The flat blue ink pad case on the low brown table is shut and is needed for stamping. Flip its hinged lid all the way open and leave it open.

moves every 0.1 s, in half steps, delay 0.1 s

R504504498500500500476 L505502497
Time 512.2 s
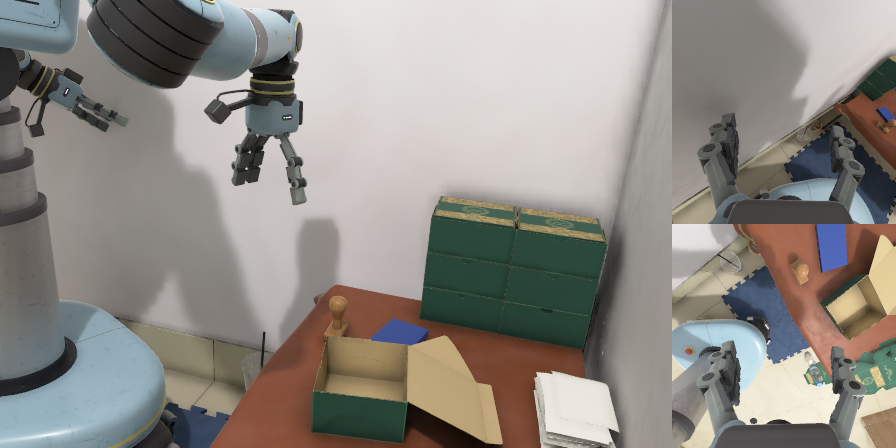C520 R480571462500600500570500429104e466510384 L390568560574554540557481420104e303524474

R515506497500498500500
R537510497503494500500
R564518496504492498500
R586524497505488497500
R599526500505486497500
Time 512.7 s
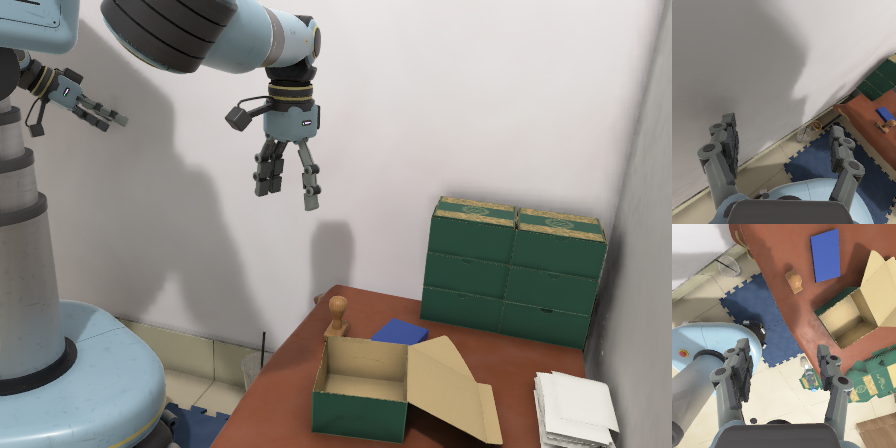C520 R489573461501600502573501432080e469507384 L390568561574554540557481420104e303524474

R605526502507486495500
R605526505508486494500
R607526504509486492500
R601526501508488494500
R594526501506490492500
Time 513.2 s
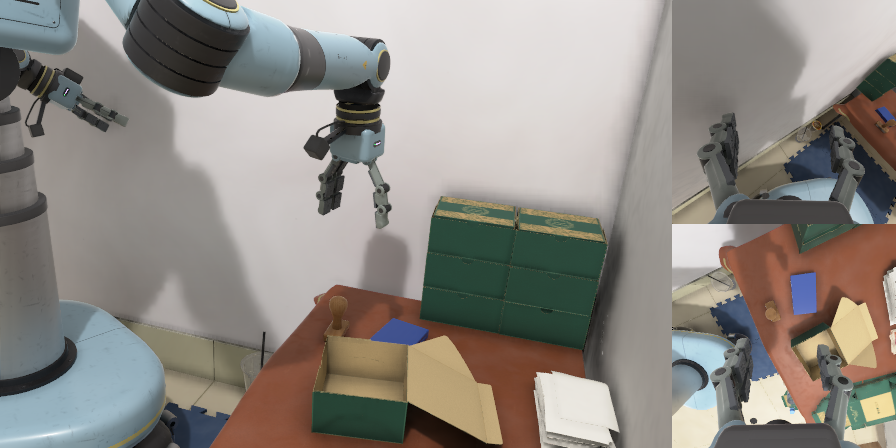C520 R515579461504599509582502442080e471513390 L390568561574554540557481420104e303524474

R580522502505492491500
R567516501504494493500
R544512501502496494500
R523508501
hold
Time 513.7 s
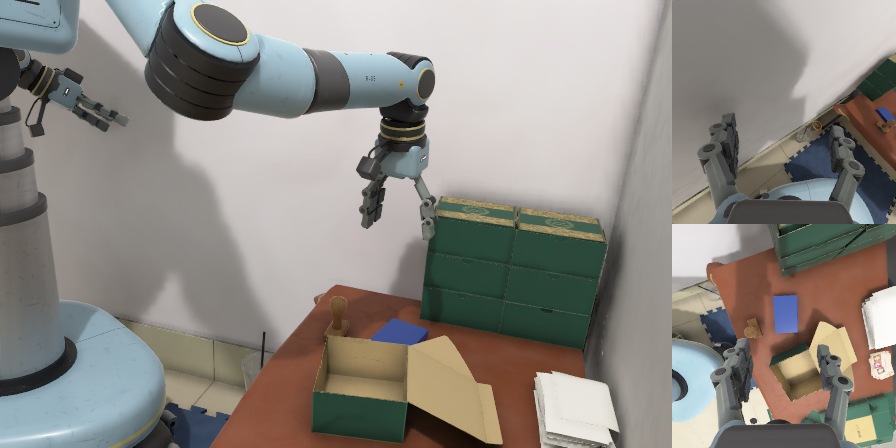C520 R530583461507599514585501448080e473520398 L390568561574554540557481420104e303524474

hold
hold
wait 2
R510508501
hold
hold
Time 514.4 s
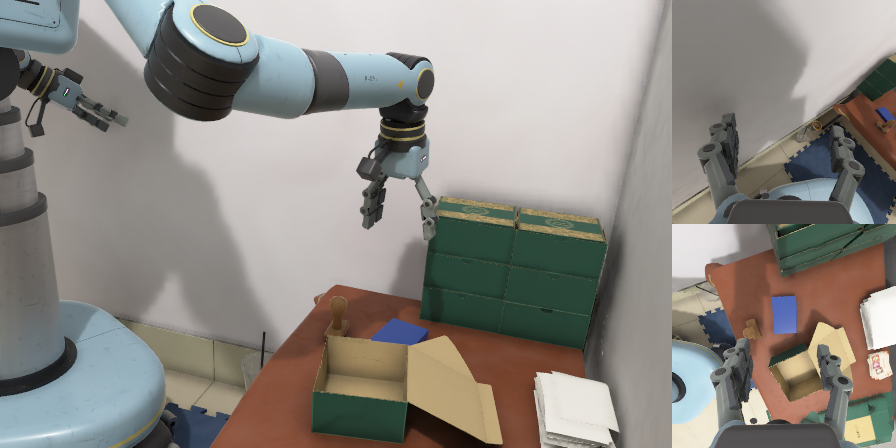C520 R530583461508599514585500447080e472520398 L390568561574554540557481420104e303524474

hold
R506506500 L504504495
R506514500e503490484 L504512495e457500524
R506528500e504500483 L504524495e457510524
R506542500499500502500e507510482 L505538497e458520525
R506552500e507518482 L505550497500500503500e456526528
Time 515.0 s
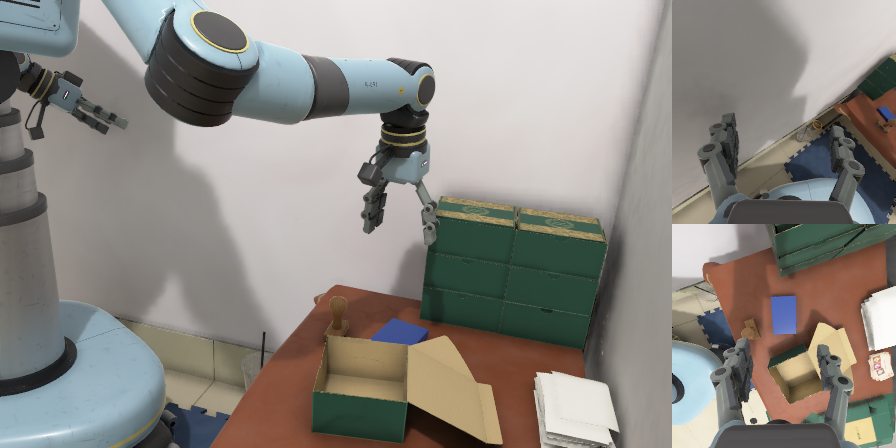C520 R530585461508599513585500447080e473522398 L390570560574554540557481420104e303525474

R504560501e506522484 L504556495e456528531
R504558501e507520482 L503554497e454528529
R506552500e510514479 L503548497e457526526
R506546500e512508479 L505544497e460526526
R506546500e512508479 L505544497e461524525
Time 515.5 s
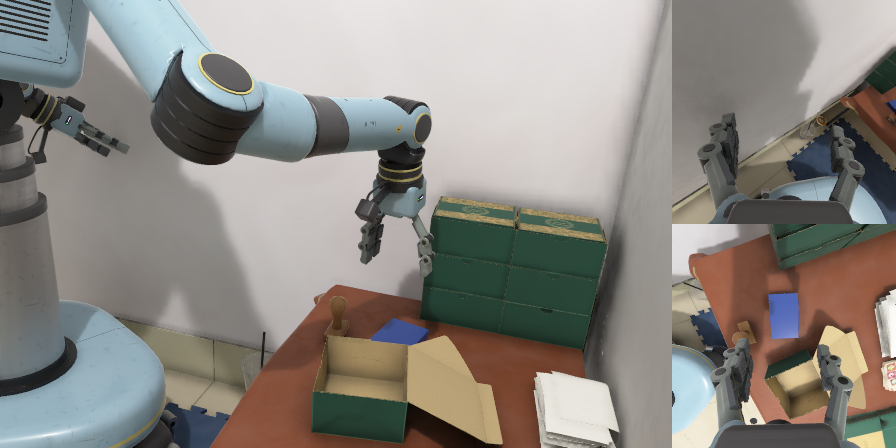C520 R530598461507599513585500448080e474532398 L390583560574555540557481420104e303534475

R507546501e514506480 L504544498e460524526
R506546502e517504480 L504542498e460524526
R506546502e518502479 L505542497e462524526
R507546501e520500480 L505544497e464524524
R507546501e520496480 L504544498e462524526
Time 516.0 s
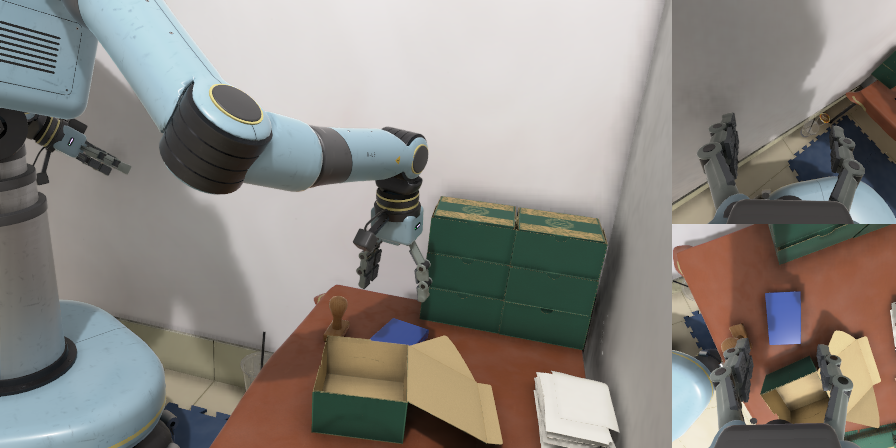C520 R530609461508599513585500447080e476539397 L390594560574555540557481420104e304541475

R506542502e524488481 L504538498e462522526
R507532504501500498500e531470479 L505528497e465518523
Re527464481 L507516498501500498500
hold
hold
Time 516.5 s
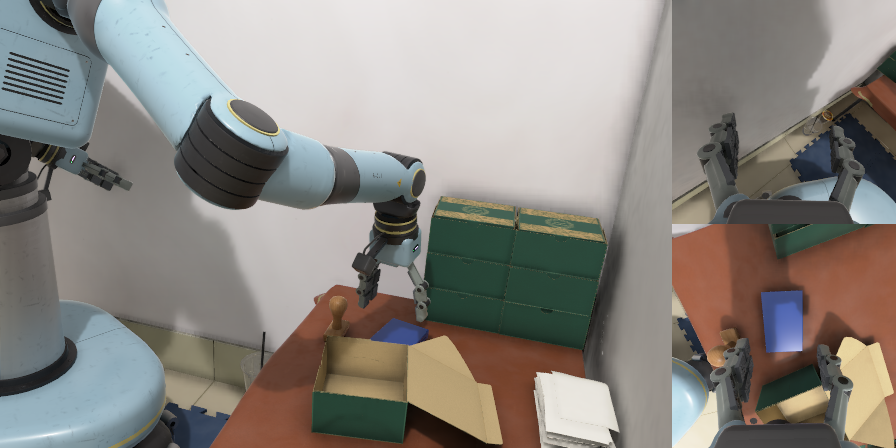C520 R531617461508599513585500447080e480541394 L390602561574554540557481420104e304548476

R507508501 L504504495
hold
hold
hold
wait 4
R503526500
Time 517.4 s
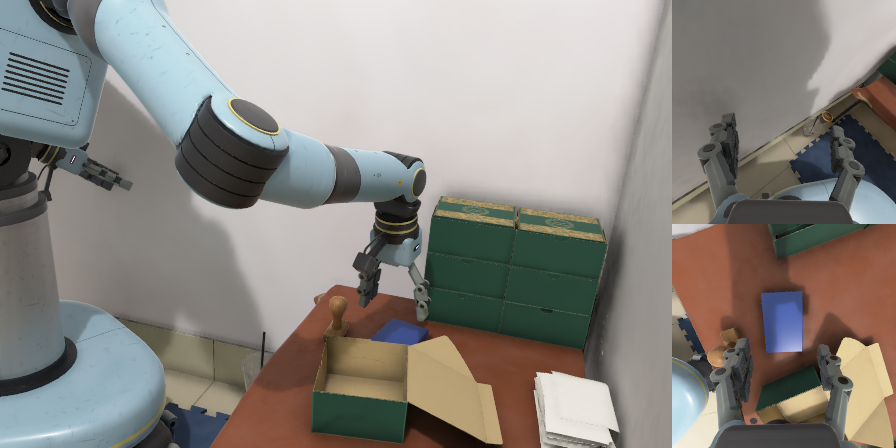C520 R531617461508599514585500448080e480542395 L390602561574554540557481420104e304548476

R501546498
R501562498
R503562500
R503558500
R503552500
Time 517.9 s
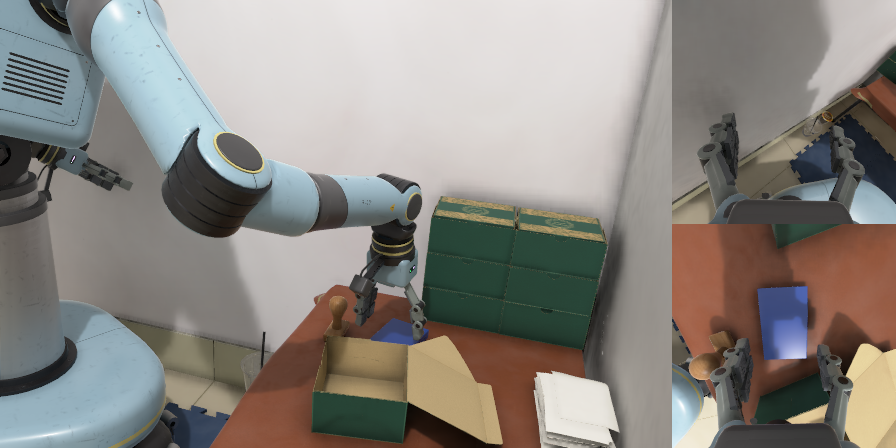C520 R530627461508599514585500448080e475552398 L390602561574554540557481420104e304548476

R504540501
R504530501
R504518498
hold
hold
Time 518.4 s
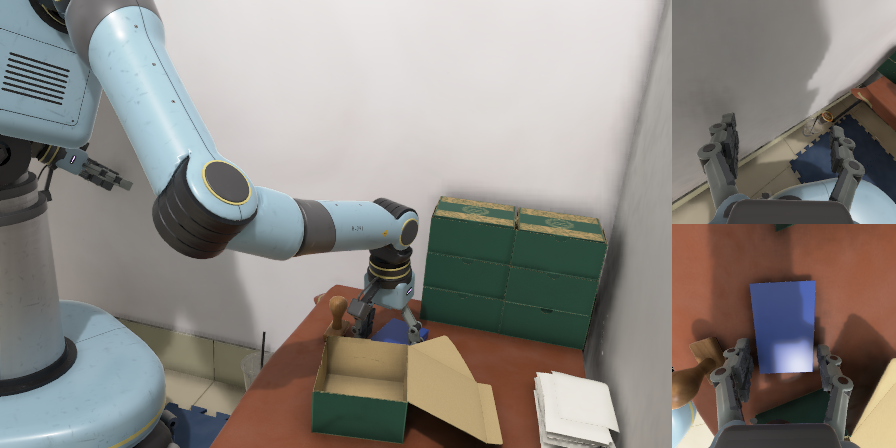C520 R530635461508599514585500448080e471559402 L390602561574554540557481420104e304548476

R504506501
hold
R504510501
R504512498500498500500
R504514498
R502506501500500500500
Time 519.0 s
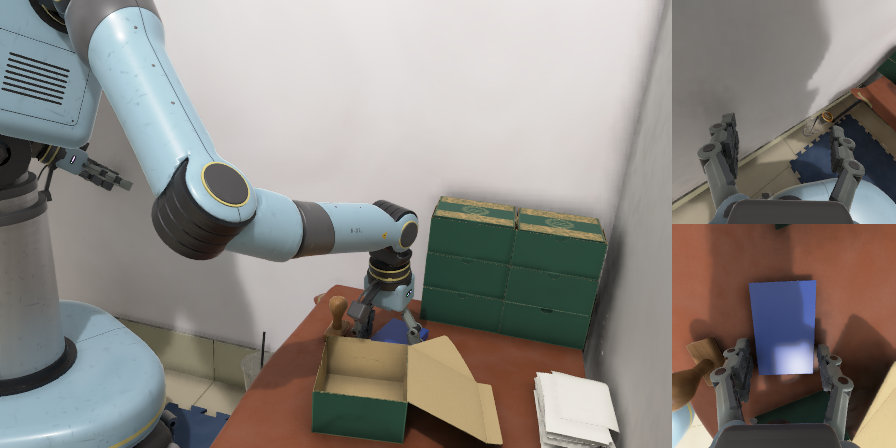C520 R530636461508599514586500448080e471560403 L390602561574554540557481420104e304548476

R503506500
hold
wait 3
R507504498
R508502496497500500470
hold
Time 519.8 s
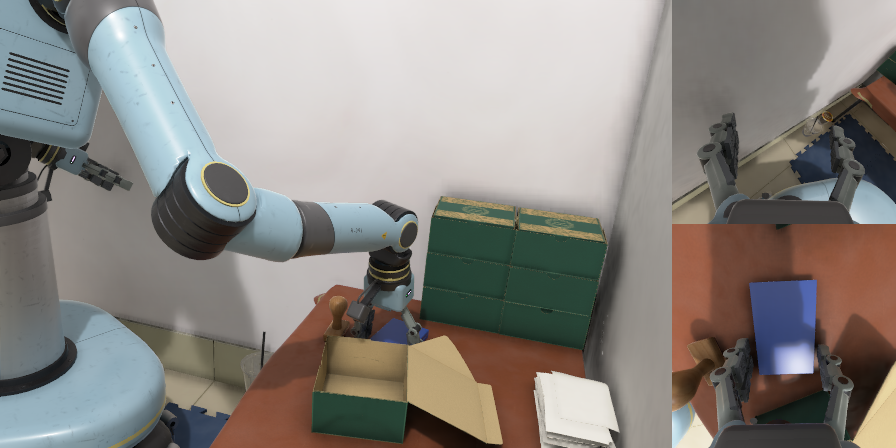C520 R530636461508599514585500448080e471560403 L390602561574554540557481420104e304548476

hold
hold
hold
hold
R506502500
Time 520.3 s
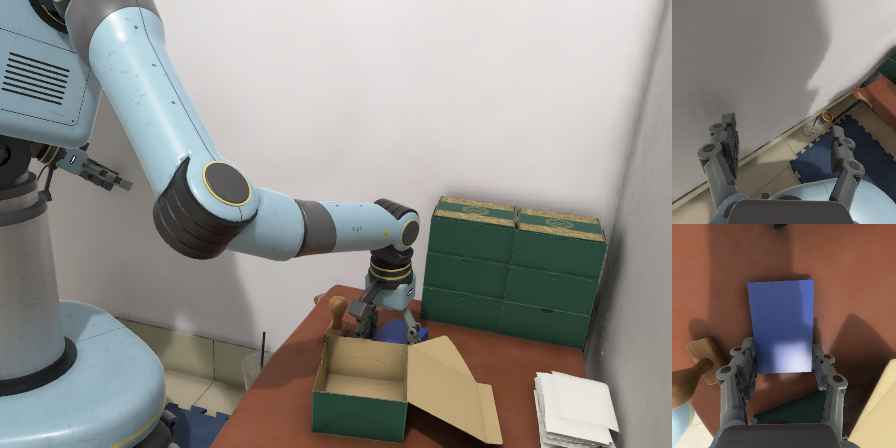C520 R530635461508599513585500448067e471560403 L390602561574554540557481420104e304548476

R506482500
R506456500501500498500
R506428500500500497500
R504414501 L505504494500500500482
R503418505 L509512489493502499500
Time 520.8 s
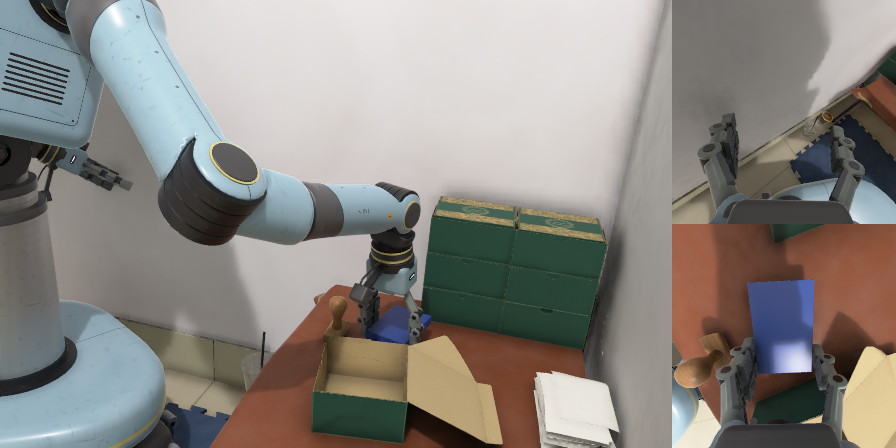C520 R531626461510599513585498448067e475551398 L390602561574554540557481420104e304548476

R502430507502500504500 L515522482485502496500
R495440512502500507500 L519528477481504495500
R466452528504504517500 L523534470475506492500
R433468545504510527500 L527540462468508491500
R415484551504512532500 L529538459465508489500
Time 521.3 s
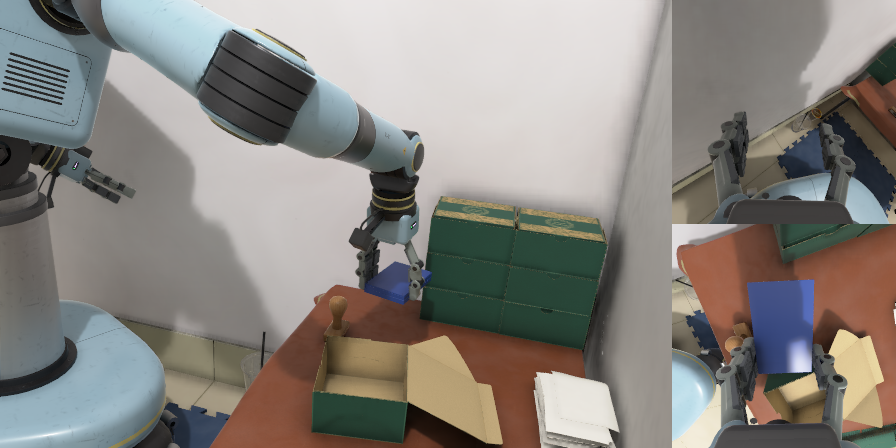C520 R527607463505599514585503447067e488522392 L393607556578555531554468422086e304551478

R412494554507512532500 L532534459466508487500
R410498555508512531500 L531530460465510486500
R405498553508510531500 L529524462466512487500
R405498553510506532500 L529520462466512487500
R405498553513504532500 L528514464466510484500
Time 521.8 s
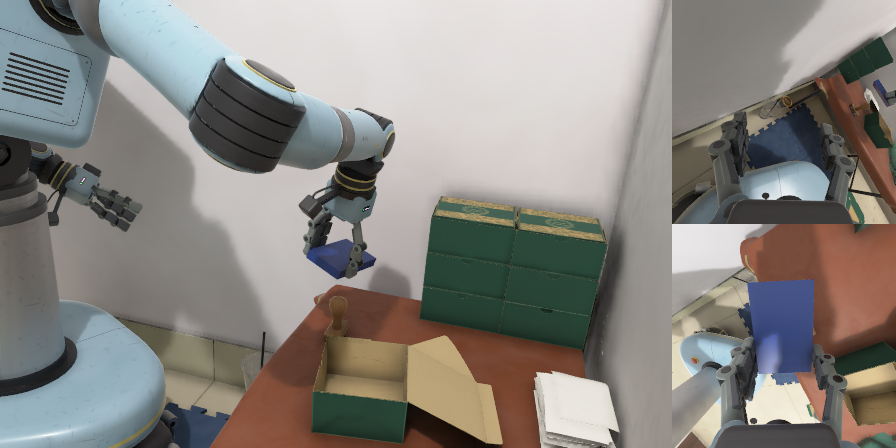C520 R502603475480596520575528440067e484533393 L400615546585552508543440432086e305558484

R408500553514504530500 L528510466466510484500
R408498553514504530500 L526506469466512484500
R408498553515502531500 L526500472469512484500
R408496553518500531500 L525496474470512483500
R406496552520498530500 L524490478469512481500
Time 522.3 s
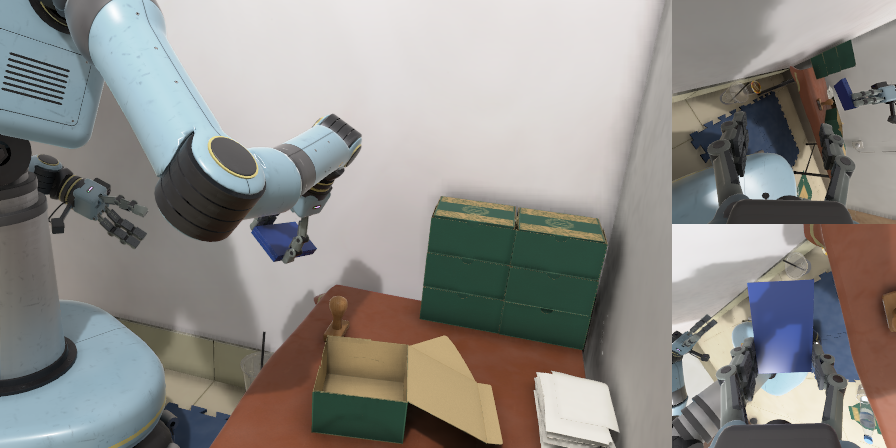C520 R477601489456584532561554442067e472554398 L407617538591539486527417451086e306565491

R406496552521498528500 L521488481469510481500
R406496552522496527500 L520484486470510480500
R408494550522496527500 L517480489470510480500
R408494550523496525500 L515478494471512478500
R408494550525494523500 L513476498471512478500
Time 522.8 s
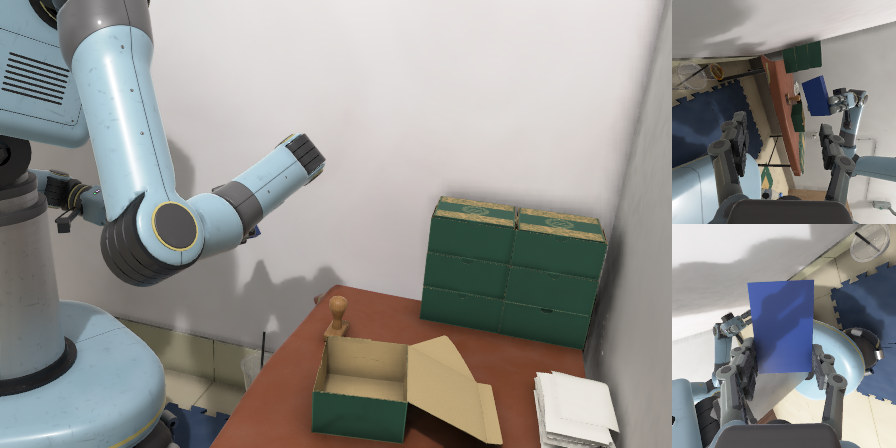C520 R452599503437564544546577455067e452573408 L412613533594516469508404474086e309571498

R408494550528492523500 L510472503472510477500
R410494547529492522500 L508470506472508477500
R419496544526494519500 L505468512474508475500
R429496537521494515500 L503468518475508474500
R447498529517494511500 L500472518478508476500
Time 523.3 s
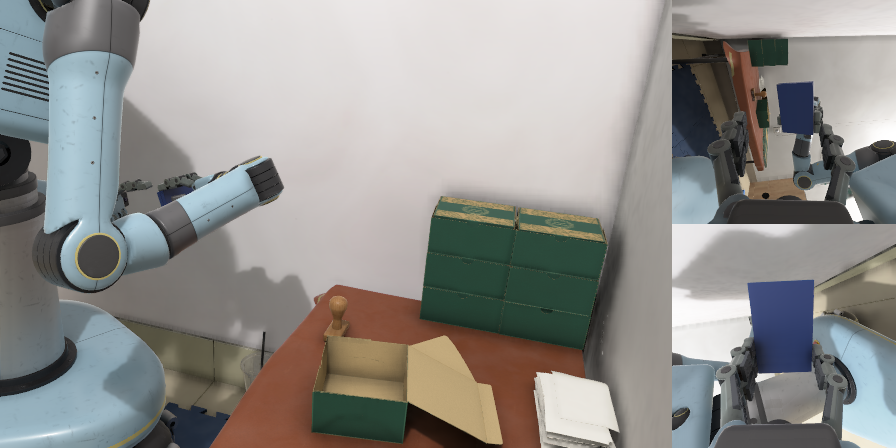C520 R428597515425539553532592477067e423584424 L413605535591488461486401499086e313576506

R465500520514496509500 L500478516483506483500
R484502510 L501488508491502489500
R496504502
R501504498 L503502500500500500500
hold
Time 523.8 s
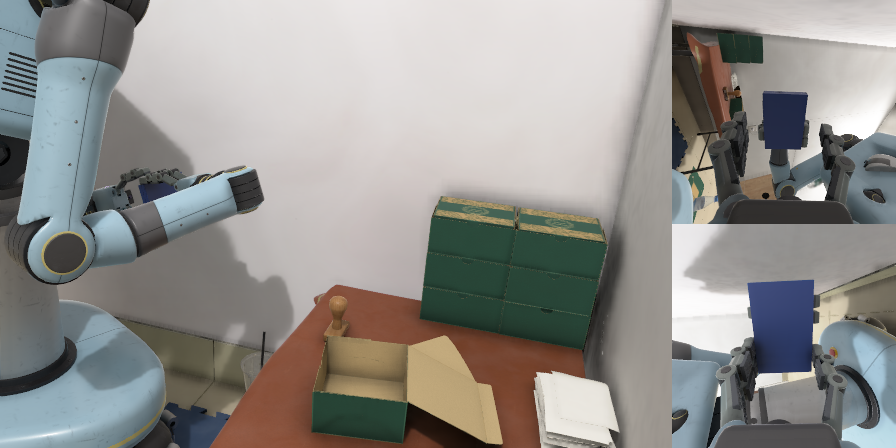C520 R419596520421529554526596487067e412585432 L413600538587470460473404512086e315579510

hold
L501504498
hold
hold
R500502497
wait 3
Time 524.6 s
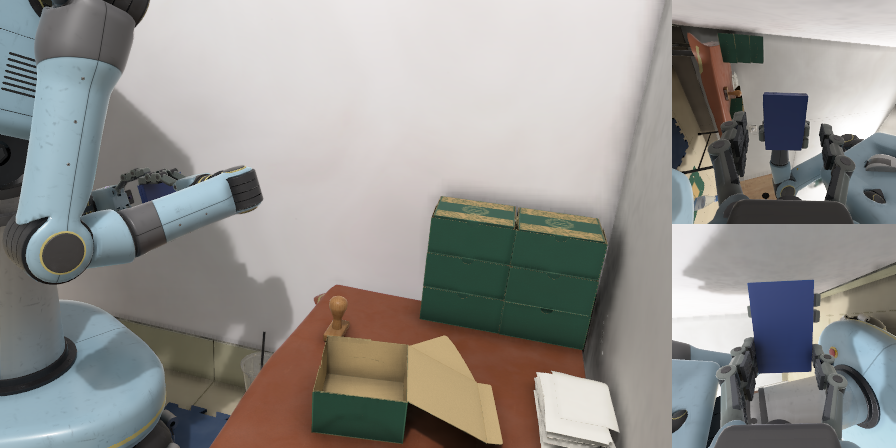C520 R419596520421529554526596487067e411585432 L413600538587471460473404512086e315579510

L521494497
L539486491500500500496
L546484486
L538490485500500500495
L529494488
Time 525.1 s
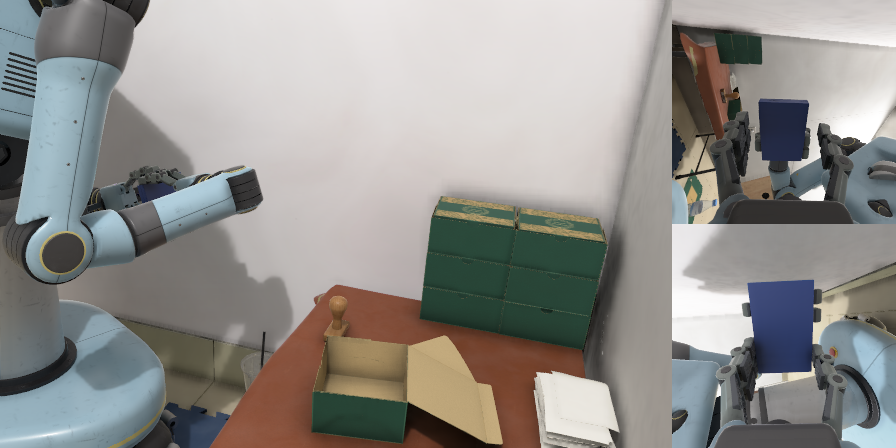C520 R419596520421529554526596487067e411585432 L419597536587471460473404512082e321580507

L519496493
L511498496
hold
hold
L501504498499500502475
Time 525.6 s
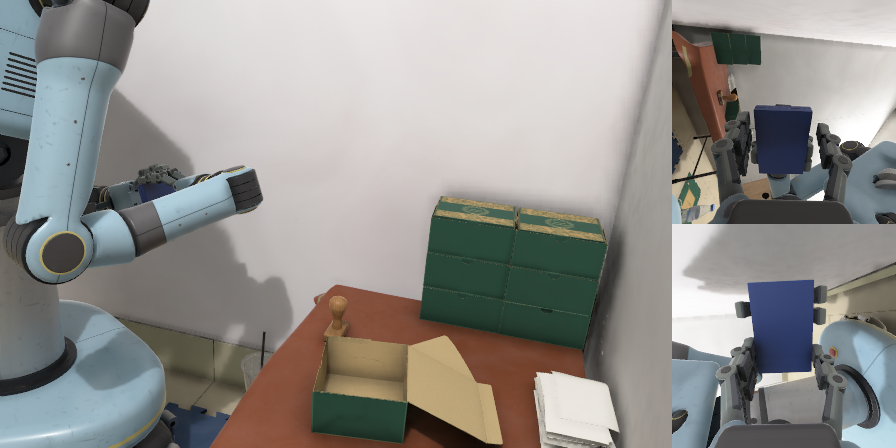C520 R419596520421529554526596487067e411585432 L423596535587470460473404512080e325580505

hold
hold
hold
hold
hold
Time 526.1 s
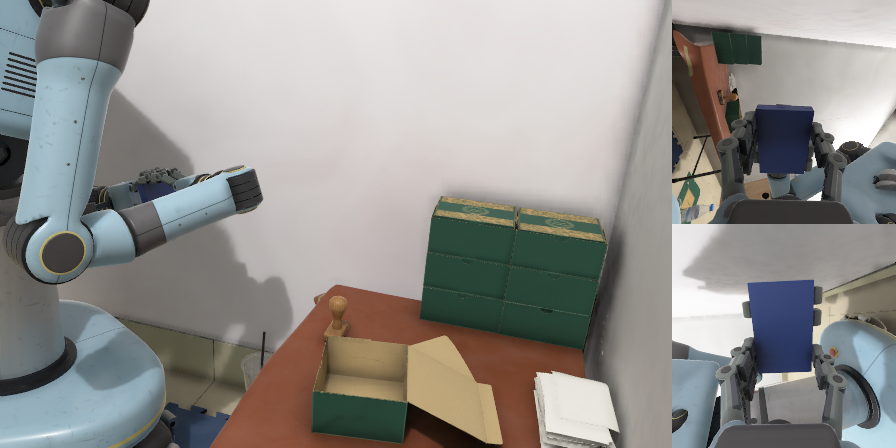C520 R419596520421529554526596487067e411585432 L423596534587471460474404513066e325580505

R504504498502500501500
R505504497504500508500
R508504496507500516500 L502502501500500500500
R508502496509500521500
R508504496509500518500
